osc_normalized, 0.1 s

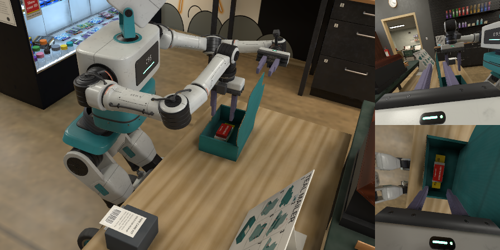R 439 16 158, 1 7 -100, 100 -10 1, 61. L 549 201 272, -10 -100 0, -100 10 0, 36. Base. Camera 647 -1098 939, -24 77 -60, 95 32 4

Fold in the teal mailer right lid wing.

[-0.011, -0.124, 0.095, 0.048, -0.011, -0.001, 0.44, 0.000, 0.000, 0.000, 0.000, 0.000, 0.000, 0.44, 0.000, 0.000, 0.000]
